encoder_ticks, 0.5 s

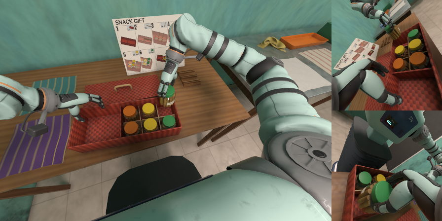R joints 71 55 -48 101 154 -111 -34, 417 -131 193, 0 0 -100, -65 76 0, 51, tips 13 8 104, 18 71 105, 4 71 105. L joints 68 83 -57 135 98 -58 32, 398 161 182, 0 -1 -100, -57 82 -1, 62, tips 13 -2 105, 18 -76 106, 3 -76 105. Torso joints 233. Base. Head -17 52. Camera 135 -22 541, 48 -18 -86, -29 -96 4
2854,2675,1501,3200,3795,790,1665,51,13,8,104,18,71,105,4,71,105,2827,2994,1394,3582,3162,1385,2412,62,13,-2,105,18,-76,106,3,-76,105,233,0,0,2048,1853,2636

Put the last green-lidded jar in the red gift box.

2860,2664,1496,3199,3796,787,1666,36,14,26,102,17,61,104,4,65,104,2820,3011,1399,3576,3181,1391,2377,62,13,-2,105,18,-76,106,3,-77,105,233,0,0,2048,1853,2636
